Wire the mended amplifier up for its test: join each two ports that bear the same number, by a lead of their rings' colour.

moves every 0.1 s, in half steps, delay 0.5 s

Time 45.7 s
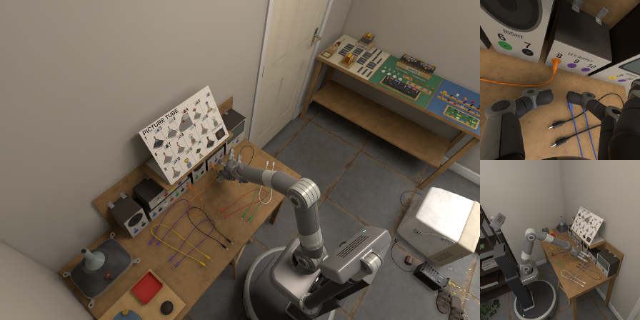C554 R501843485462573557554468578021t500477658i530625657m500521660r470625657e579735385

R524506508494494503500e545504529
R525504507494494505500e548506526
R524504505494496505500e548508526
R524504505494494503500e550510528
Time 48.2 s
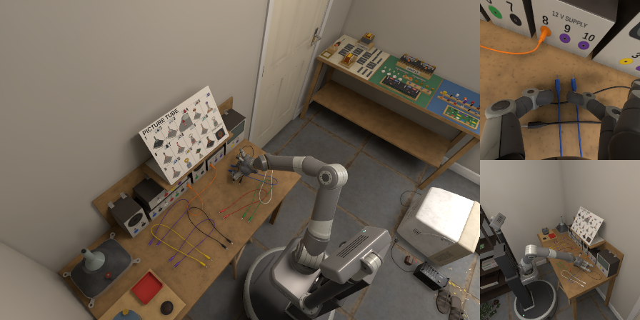C554 R518855493445576534541489590021t500477658i530625657m500521660r470624657e616746415

hold
hold
Rt500502502m500496500
Rt500503501m500495500
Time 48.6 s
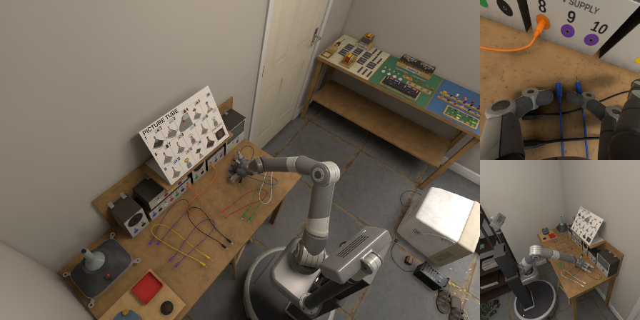C554 R514863495445576535542489590021t500477658i530625657m500521660r470624657e611750420

Rt500503501m500495500
Rt500503501m500495500
Rt500503501m500495500
Rt500503501m500495500
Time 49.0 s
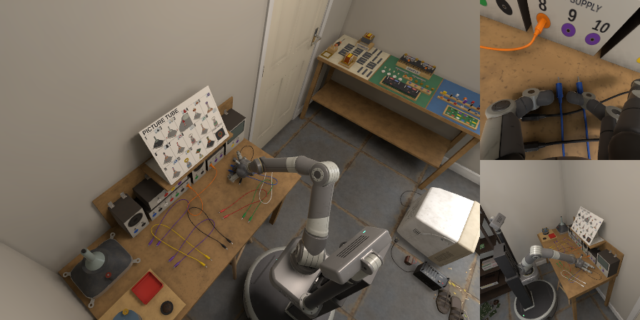C554 R514864495445576535542489590020t500478657i530625657m500521660r470624657e611750420

Rt500503501m500499500
Rt500503501m500501500
Rt500504501
Rt500506496i500497502m500486492r500497503
